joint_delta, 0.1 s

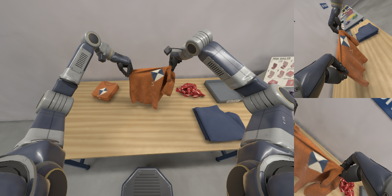R joints 35 89 -67 82 60 -75 34, 636 -151 1206, 13 2 -99, 98 17 14, 0, tips 14 39 125, 25 49 125, 6 49 125, -10 43 56, -22 42 51. L joints 25 80 -50 56 88 -87 -45, 618 119 1176, 3 -8 -100, -33 94 -9, 0, tips 13 -40 125, 24 -47 125, 6 -53 126, -10 -43 56, -22 -42 51. Torso joints 676. Base. Head 0 49. Camera 114 0 1534, 66 0 -75, 0 -100 0

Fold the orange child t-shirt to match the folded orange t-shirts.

R499508505496506495498500t507544474i492480489m498480487r500500500l501499500 L500508502500503496506500t508457475i492520490m498522487r500500500l501501500 T475 B500500500 E501500
